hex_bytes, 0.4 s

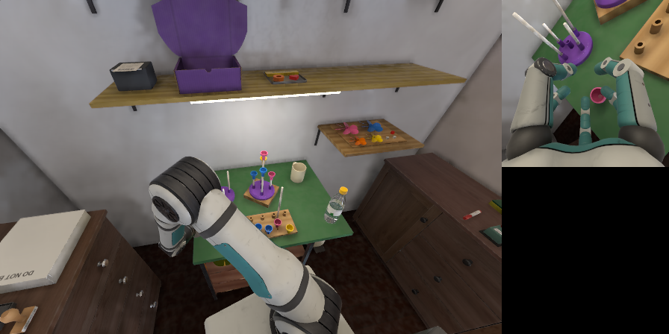R -201 761 523, 27 53 80, -8 84 -53, 56, tips 0 -36 147, 34 -11 147, 21 30 147, -21 30 147, -35 -11 147. Base. Camera 1669, 0 65 76, 100 0 0

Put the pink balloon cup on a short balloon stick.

7F587884045D7BA7F5B458008348007FB7F58018098098018017FD8017FC805801800800800
